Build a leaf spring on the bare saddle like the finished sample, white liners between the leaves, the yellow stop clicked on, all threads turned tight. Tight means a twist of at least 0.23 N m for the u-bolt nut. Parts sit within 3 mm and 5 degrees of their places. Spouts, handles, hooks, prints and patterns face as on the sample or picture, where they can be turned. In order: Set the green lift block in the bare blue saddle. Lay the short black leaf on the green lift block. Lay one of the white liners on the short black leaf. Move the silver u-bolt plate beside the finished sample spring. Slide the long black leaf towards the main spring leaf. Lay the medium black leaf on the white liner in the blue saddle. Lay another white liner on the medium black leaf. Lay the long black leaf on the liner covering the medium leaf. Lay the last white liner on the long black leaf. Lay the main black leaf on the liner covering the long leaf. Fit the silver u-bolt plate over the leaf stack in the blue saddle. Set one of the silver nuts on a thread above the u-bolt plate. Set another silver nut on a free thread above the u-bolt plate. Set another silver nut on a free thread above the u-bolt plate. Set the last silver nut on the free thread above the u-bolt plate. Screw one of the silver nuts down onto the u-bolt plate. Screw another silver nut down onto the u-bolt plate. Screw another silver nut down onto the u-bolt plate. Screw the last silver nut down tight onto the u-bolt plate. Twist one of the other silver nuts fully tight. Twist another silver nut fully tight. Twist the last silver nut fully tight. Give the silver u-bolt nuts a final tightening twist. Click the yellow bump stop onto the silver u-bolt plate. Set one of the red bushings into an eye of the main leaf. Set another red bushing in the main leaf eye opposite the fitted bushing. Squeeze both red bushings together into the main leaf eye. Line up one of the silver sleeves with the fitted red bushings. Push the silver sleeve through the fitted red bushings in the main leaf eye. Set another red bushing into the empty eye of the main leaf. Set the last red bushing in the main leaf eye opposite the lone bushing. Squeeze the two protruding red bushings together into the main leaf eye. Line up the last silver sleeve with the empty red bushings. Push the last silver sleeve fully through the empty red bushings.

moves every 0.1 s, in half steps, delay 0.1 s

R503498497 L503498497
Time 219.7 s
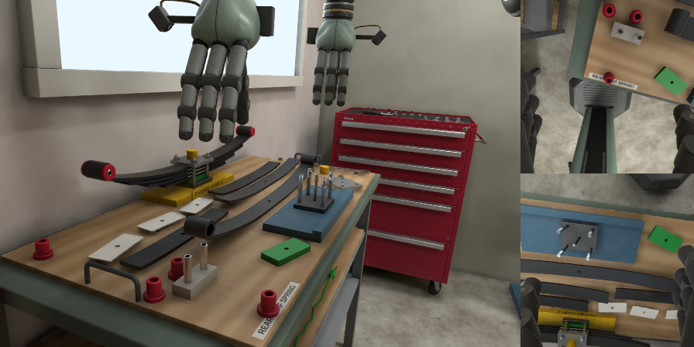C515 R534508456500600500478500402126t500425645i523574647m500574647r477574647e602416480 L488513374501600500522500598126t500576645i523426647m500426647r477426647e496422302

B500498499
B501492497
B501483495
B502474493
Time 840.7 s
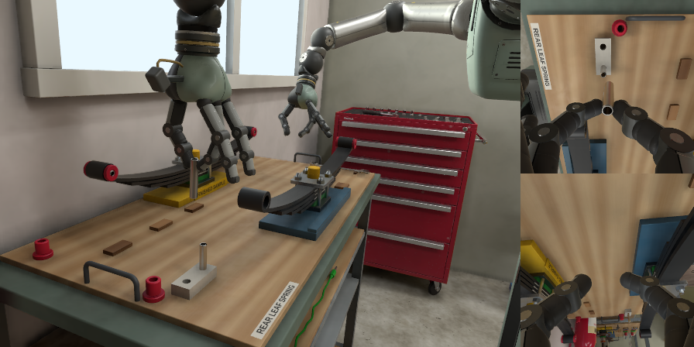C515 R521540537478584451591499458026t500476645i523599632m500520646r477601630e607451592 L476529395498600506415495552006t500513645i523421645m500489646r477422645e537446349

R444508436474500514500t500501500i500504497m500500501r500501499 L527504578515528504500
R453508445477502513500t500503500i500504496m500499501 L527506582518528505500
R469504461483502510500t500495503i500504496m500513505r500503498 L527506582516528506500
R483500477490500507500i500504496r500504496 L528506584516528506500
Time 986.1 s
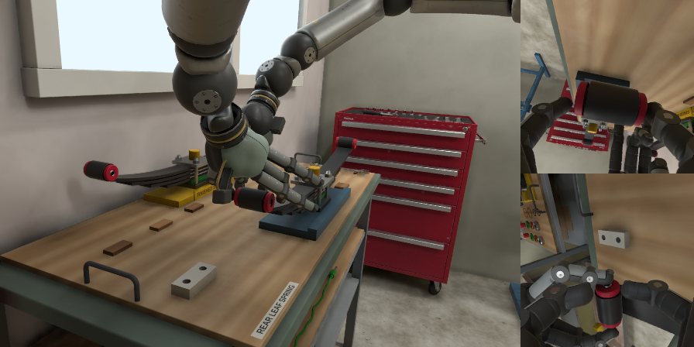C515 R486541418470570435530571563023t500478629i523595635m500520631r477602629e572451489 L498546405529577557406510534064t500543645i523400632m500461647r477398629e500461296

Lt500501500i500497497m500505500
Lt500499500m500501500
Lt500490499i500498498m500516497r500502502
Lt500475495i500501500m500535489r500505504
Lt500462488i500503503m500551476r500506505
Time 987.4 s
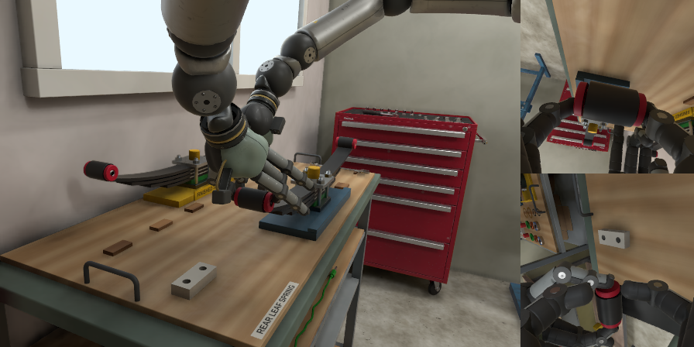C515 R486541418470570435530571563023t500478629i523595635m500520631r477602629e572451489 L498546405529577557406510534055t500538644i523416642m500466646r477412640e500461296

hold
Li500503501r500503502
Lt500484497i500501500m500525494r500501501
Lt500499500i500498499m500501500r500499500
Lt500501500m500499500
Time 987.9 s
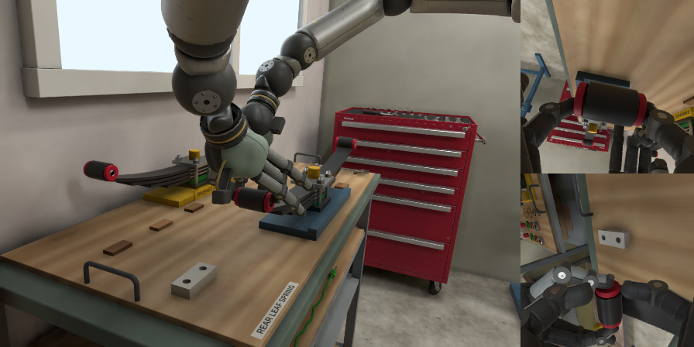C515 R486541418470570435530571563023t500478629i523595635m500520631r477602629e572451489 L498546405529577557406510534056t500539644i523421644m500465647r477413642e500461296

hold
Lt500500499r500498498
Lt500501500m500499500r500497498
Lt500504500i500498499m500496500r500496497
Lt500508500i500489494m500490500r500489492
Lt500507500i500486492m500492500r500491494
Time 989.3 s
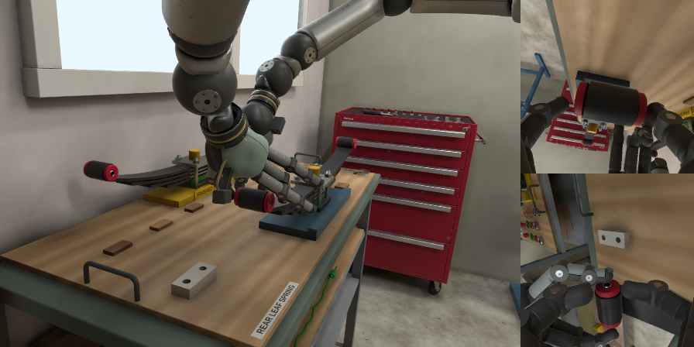C515 R486541418470570435530571563023t500478629i523595635m500520631r477602629e572451489 L498546405529577557406510534075t500547644i523402633m500455647r477398629e500461296

L501496497502504504500i500496496
L498494492504510509500
L499494487506514513500
L500494487505514511500
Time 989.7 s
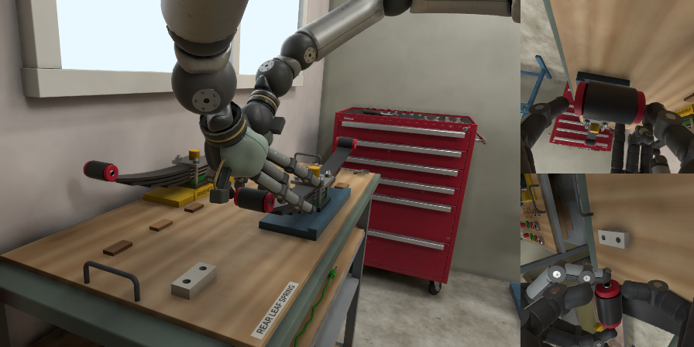C515 R486541418470570435530571563023t500478629i523595635m500520631r477602629e572451489 L497546404528577558408505538075t500547644i523402633m500455647r477398629e500461294

L504494489503510507500
L510496493
L512498497501502502500
L512498497
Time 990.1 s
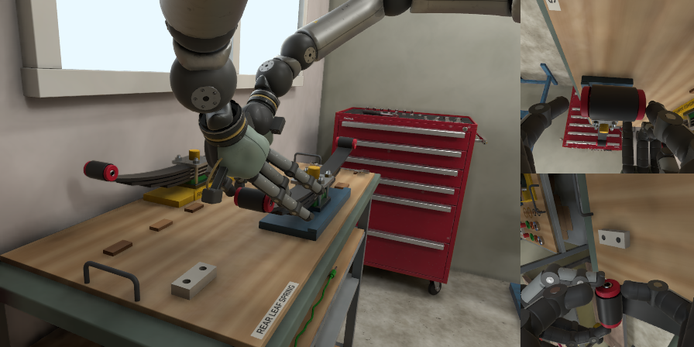C515 R486541418470570435530571563023t500478629i523595635m500520631r477602629e572451489 L498545401528577558410500544075t500547644i523402633m500455647r477398629e501460292

L514498496t500499501
L515498495e502498499
L517498494t500496501e497496499
L517498494t500493500e502500499
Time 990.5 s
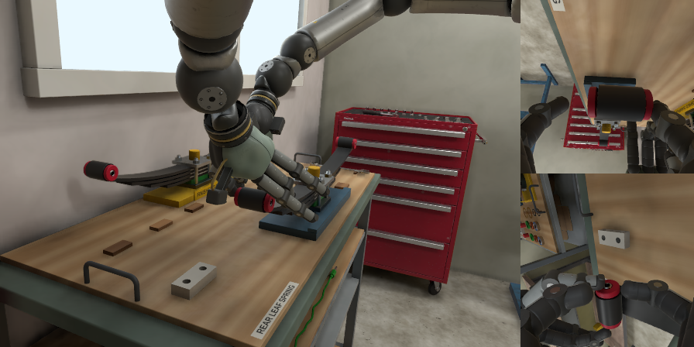C515 R486541418470570435530571563023t500478629i523595635m500520631r477602629e572451489 L499545401528577558410499544079t500552645i523402633m500455647r477398629e501459291

L519500493t500491500
L519500493t500489500
L519500493t500486500
Lt500484500
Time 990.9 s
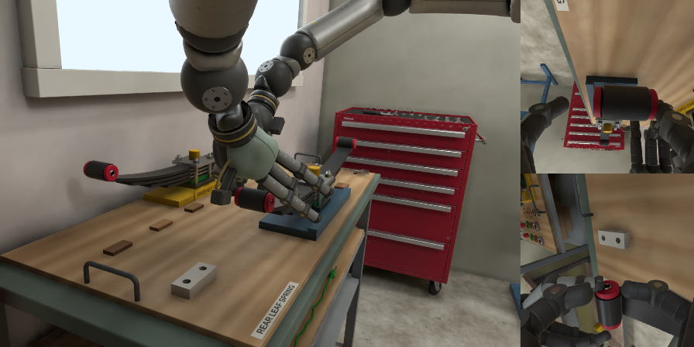C515 R486542418470570435530571563023t500478629i523595635m500520631r477602629e572451489 L501545400528577558410499544083t500556644i523402633m500455647r477398629e502460290

Lt500482500
Lt500480500
L518500496t500478500
Lt500477500
Lt500475499
L519500493t500474499
L521500492t500473498
L525500493t500472498
L527500492t500471497
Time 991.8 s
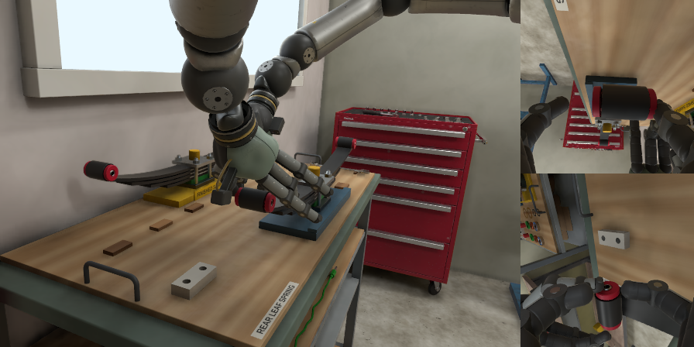C515 R486542418470570435530571563023t500478629i523595635m500520631r477602629e572450489 L500545400527577558410499543081t500554645i523402633m500455647r477398629e502460289

L528500489t500470497
L530500488t500468497
Lt500467496
Lt500466496
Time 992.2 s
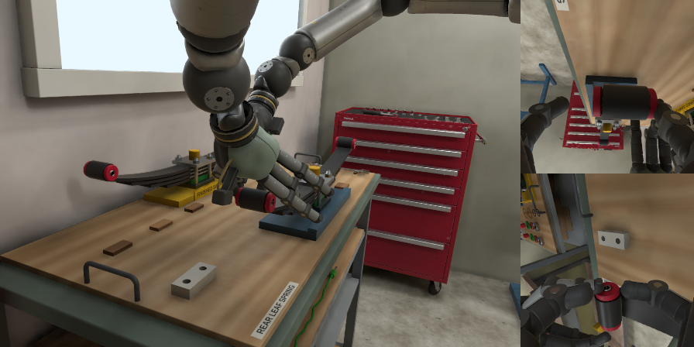C515 R486542418470570435530571563023t500478629i523595635m500520631r477602629e572450489 L501545400527577559410499543081t500554645i523402633m500455647r477398629e502460289

Lt500465495
Lt500464495
hold
Lt500463495
hold
Lt500463495
hold
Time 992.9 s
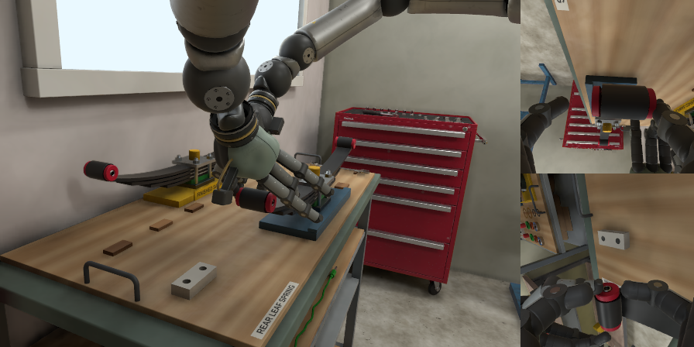C515 R486542418470570435530571563023t500478629i523595635m500520631r477602629e572450489 L501545400527577558410499543078t500551645i523402633m500455647r477398629e502460289

L529502491
hold
hold
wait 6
Lt500465494
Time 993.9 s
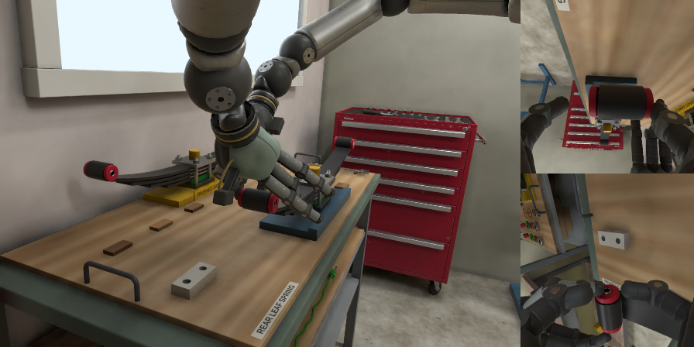C515 R486542418470570435530571563023t500478629i523595635m500520631r477602629e572450489 L501545400527577559410498543077t500550645i523402633m500455647r477398629e502460289

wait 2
L525500493
L520500495
L513500499
L507500501
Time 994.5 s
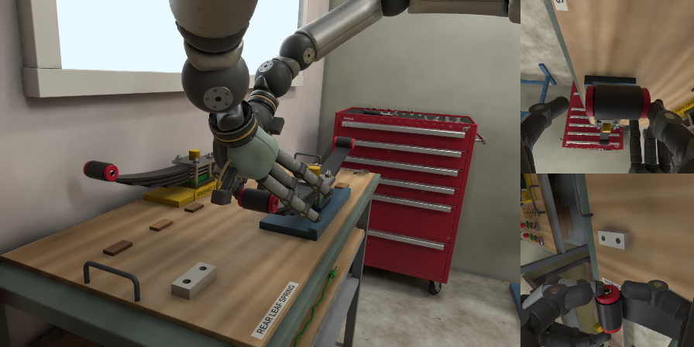C515 R486542418470570435530571563023t500478629i523595635m500520631r477602629e572450489 L500545401527577558410499543072t500545645i523402633m500455647r477398629e502460290

L503500501
L501500502t500474495
L503500501t500478495
L506500499t500483496
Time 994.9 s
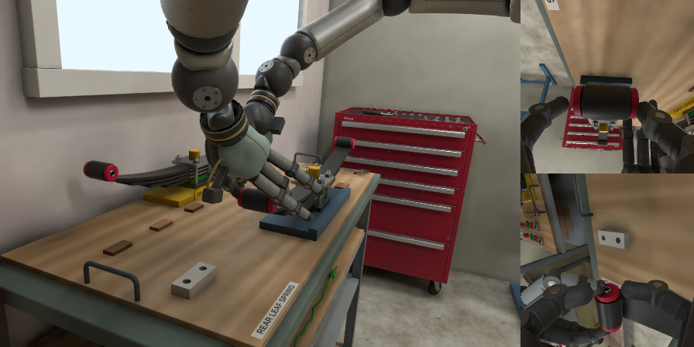C515 R486541418470570435530571563023t500478629i523595635m500520631r477602629e572450489 L497545402528577558410499544062t500534644i523402633m500455647r477398629e501460292

Lt500487497
Lt500490498
Lt500492499
Lt500495499
Lt500497499
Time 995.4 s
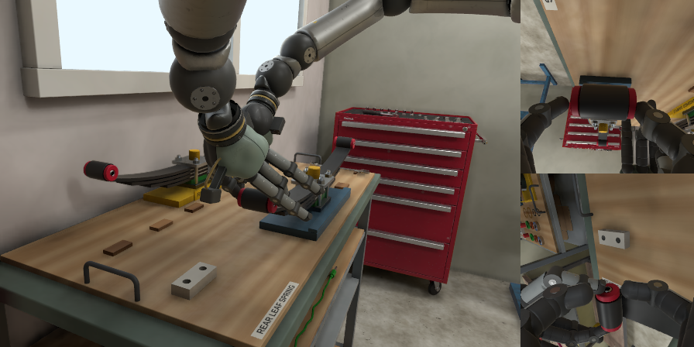C515 R486541418470570435530571563023t500478629i523595635m500520631r477602629e572451489 L497545402528577558410499544063t500535645i523402633m500455647r477398629e501460293

Lt500498499
Lt500499500
Lt500501500
Lt500501500
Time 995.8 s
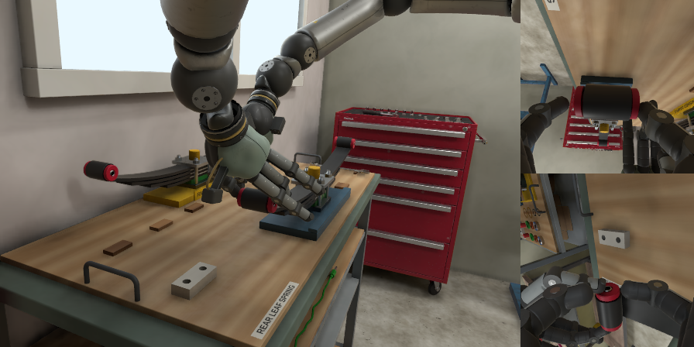C515 R486541418470570435530571563023t500478629i523595635m500520631r477602629e572451489 L498545402528577558410500544066t500538645i523402633m500455647r477398629e501460293

Lt500502500
Lt500503500
Lt500503500
Lt500504500
L507500510481490502500t500504500e488482536
L513502523452476507500t500499500e476454595
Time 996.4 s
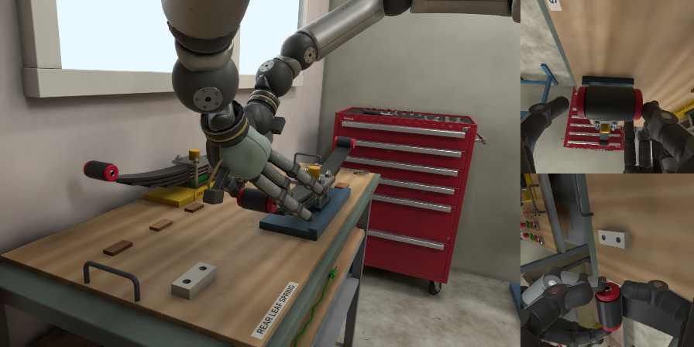C515 R486541418470570435530571563023t500478629i523595635m500520631r477602629e572451489 L498546401528578556410501543071t500543645i523402633m500455647r477398629e500459295

L511500524453478509500t500495500m500504500
L507498514476488505500t500491500m500507500
Lt500489500m500510500
Lt500501500m500511500
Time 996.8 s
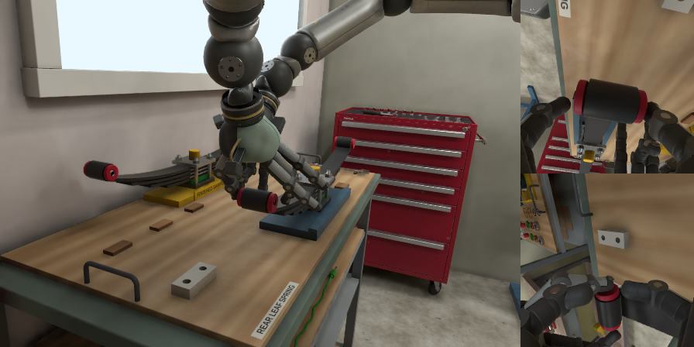C515 R487542418470570435530572563023t500478629i523595635m500520631r477602629e572451489 L500546405519591538405507531064t500540645i523402633m500459647r477398629e497453308

Lt500495499i500496497m500506499r500501501
Lt500482496i500499499m500524494r500505504
Lt500467491i500502501m500541484r500506505
Lt500460486i500506505m500551476r500506505
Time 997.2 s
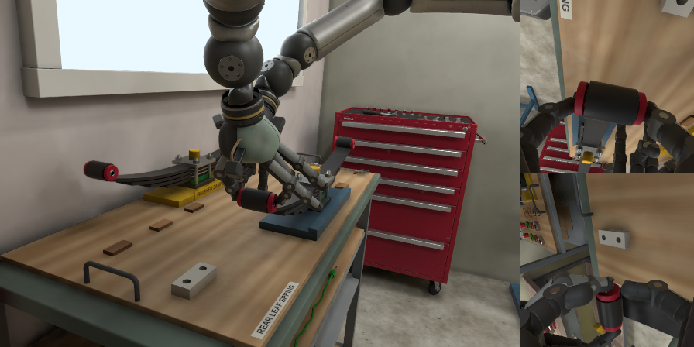C515 R486541418470570435530571563023t500478629i523595635m500520631r477602629e572451489 L499547405519591538405507531057t500539645i523400632m500465646r477400631e497453308

Li500506505m500550476r500506505
Lt500458484i500506505m500553473r500507505
Li500506504m500554473r500507505
Lt500459485r500507504
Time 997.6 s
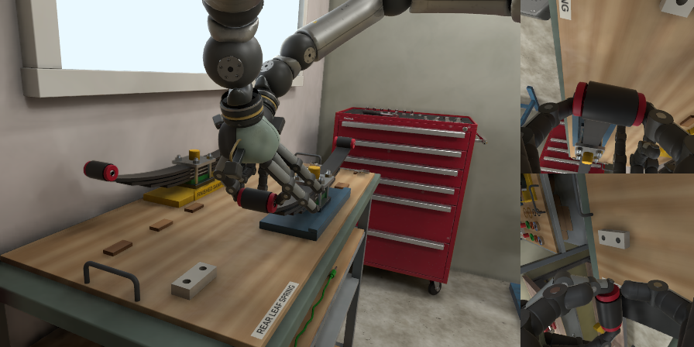C515 R486541418470570435530571563023t500478629i523595635m500520631r477602629e572451489 L499547405519591538405507531054t500537644i523407637m500465646r477408637e497453308

Lt500460485i500503502r500507504
Lt500461485i500505503m500553473r500507504
Lt500463487m500551476r500506503
Lt500481496i500501501m500527493r500501501
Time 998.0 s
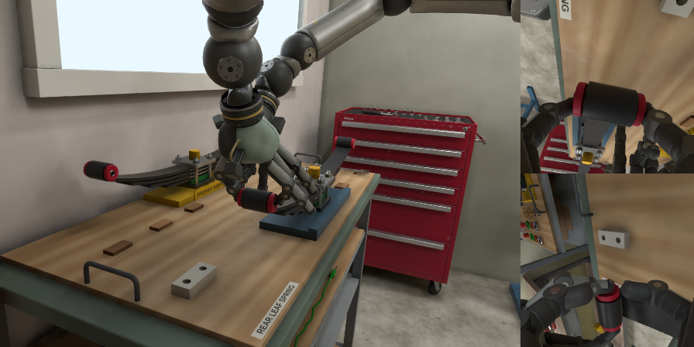C515 R486541418470570435530571563023t500478629i523595635m500520631r477602629e572450489 L499547405519591538405507531053t500536644i523413641m500465646r477416642e497453308

Lt500501500i500497498m500500501r500496498
L504494498501500502500
Lt500501500i500498498m500499500
Li500499499r500499499
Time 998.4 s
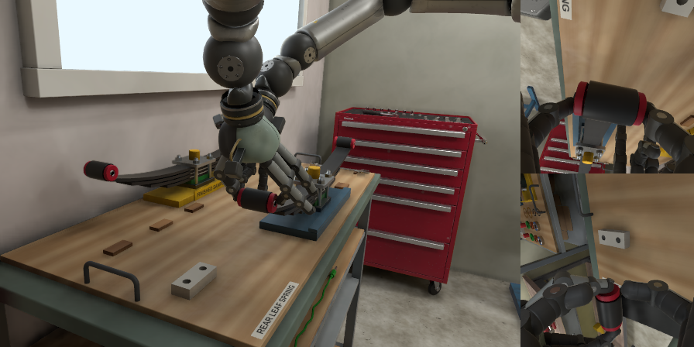C515 R486541418470570435530571563023t500478629i523595635m500520631r477602629e572450489 L499546404519591538405507531058t500539644i523414642m500464647r477414641e497453308

L503498501t500500499i500499499m500499499
Lt500504500i500499499m500495500r500498499
Lt500508500i500489492m500491500r500491494
Lt500509500m500493500r500488492
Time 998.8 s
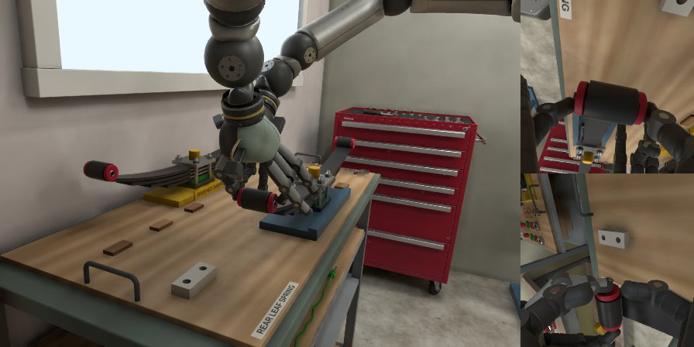C515 R486541418470570435530571563023t500478629i523595635m500520631r477602629e572451489 L500546405519591538405507531063t500541644i523418644m500461646r477412640e497453308

Lt500505500i500483488r500489492
Li500485489r500492494
hold
Li500493494r500498498
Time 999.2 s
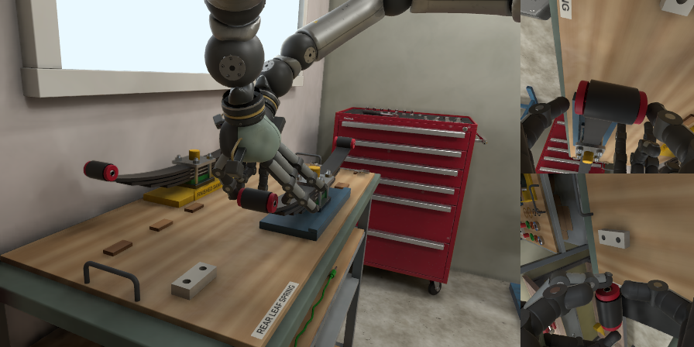C515 R486541418470570435530571563023t500478629i523595635m500520631r477602629e572451489 L500546405519591538405506531074t500547644i523403634m500455646r477400631e497453308

L502498499r500498498
Lr500497497
hold
hold
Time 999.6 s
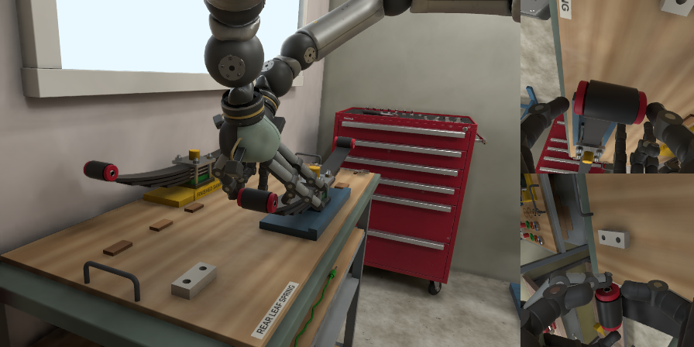C515 R486541418470570435530571563023t500478629i523595635m500520631r477602629e572451489 L499546405518591538405506531074t500547644i523398629m500455646r477400631e497453308

L503498501500502500500
hold
L503498501501506502500
L503498501502508504500
L504498503502510504500
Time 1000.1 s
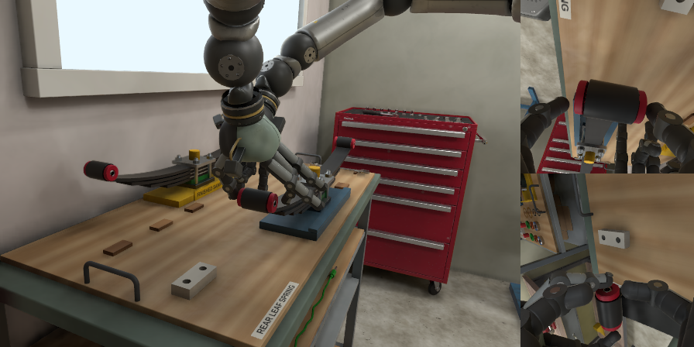C515 R486541418470570435530571563023t500478629i523595635m500520631r477602629e572451489 L500546405519591538406506534074t500547644i523397629m500455646r477400631e497453308

L504498503502510504500
L504498503503510505500
L504496503503508505500
L503496501501506502500
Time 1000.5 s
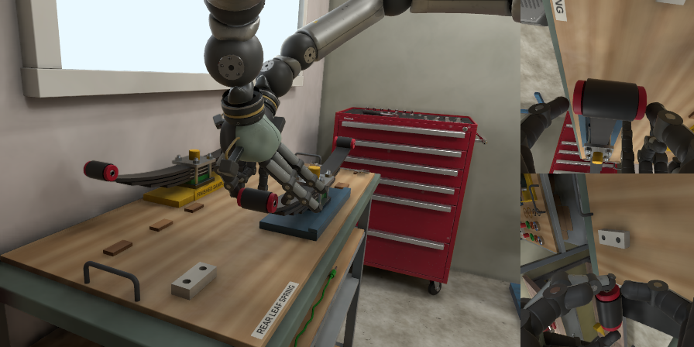C515 R486541418470570435530571563023t500478629i523595635m500520631r477602629e572451489 L500546406519591538409502541074t500547644i523397629m500455646r477400631e497452309

hold
L502500499501502502500
Lt500499500m500501500r500497498
Lt500496500m500504500
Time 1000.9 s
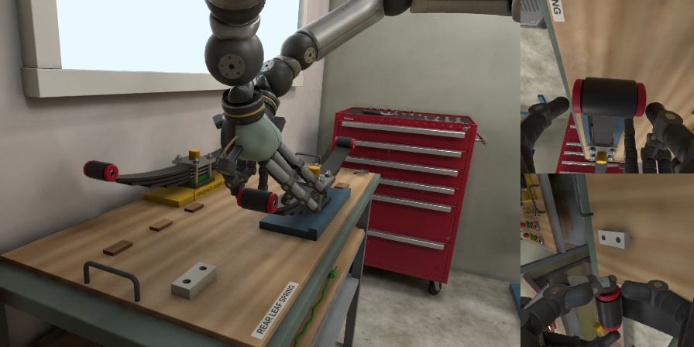C515 R486541418470570435530571563023t500478629i523595635m500520631r477602629e572451489 L500546406519591538410501543074t500547644i523397629m500455646r477400631e497452309

Lt500492500m500508500
Lt500489500m500510500
Lt500496500m500502500
Lt500489499i500502501m500517497r500502502
